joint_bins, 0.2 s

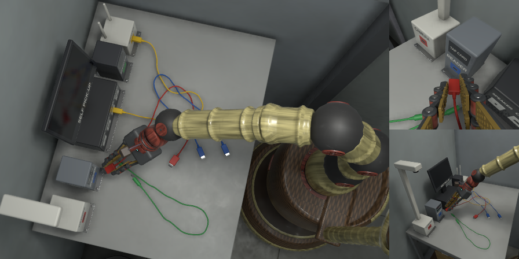R joints -11 3 22 101 58 26 89, 667 225 98, 50 47 -73, 78 -62 13, 20. Torso joints 27. Camera 393 317 1491, 6 -19 -98, -94 -33 0

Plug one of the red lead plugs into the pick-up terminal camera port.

120 128 121 138 117 101 163 0 128
